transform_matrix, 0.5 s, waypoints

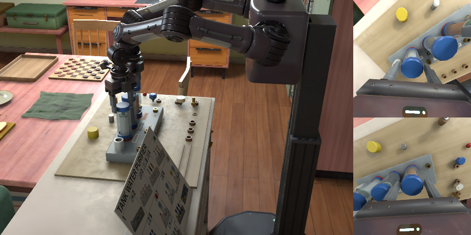R 593 -40 186, 0 1 -100, -24 -97 -1, 66. L 593 140 186, 0 0 -100, -62 -78 0, 66. Base. Camera 179 1505 922, 13 -86 -49, -99 -15 0
right matrix: 0.971 -0.241 -0.003 0.593 -0.241 -0.971 0.012 -0.040 -0.005 -0.011 -1.000 0.186; gripper: 0.066
left matrix: 0.783 -0.621 -0.002 0.593 -0.621 -0.783 0.002 0.140 -0.003 0.000 -1.000 0.186; gripper: 0.066
base: 0.000 0.000 0.000

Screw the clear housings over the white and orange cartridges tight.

right matrix: 0.829 0.559 -0.002 0.593 0.559 -0.829 0.011 -0.040 0.004 -0.011 -1.000 0.186
left matrix: 0.987 0.162 0.002 0.593 0.162 -0.987 -0.005 0.140 0.001 0.005 -1.000 0.186
